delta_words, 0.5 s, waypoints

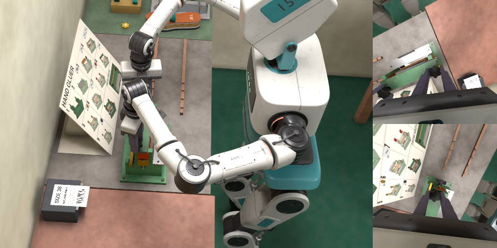R -77 1425 1205, 0 100 -1, 99 0 13, 34. L -84 1425 1014, 0 100 0, -30 0 -95, 34. Base. Camera 1616, 4 79 61, 100 -5 0

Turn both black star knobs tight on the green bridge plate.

R left 1 away 1 tipaway 0 close 9 L down 1 cw 24 close 10 B500500500
